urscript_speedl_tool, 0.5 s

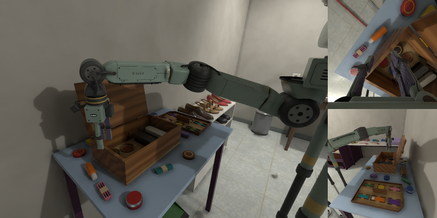R -211 311 478, -1 100 6, -4 -6 100, 44. Base. Camera 456, 1 36 93, 100 -3 0

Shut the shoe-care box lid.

speedl(in_tool([-0.006, 0.077, -0.080, -0.13, 0.02, -0.29]), a=5)
rq_move(161)
set_base([0.000, 0.000, 0.000])
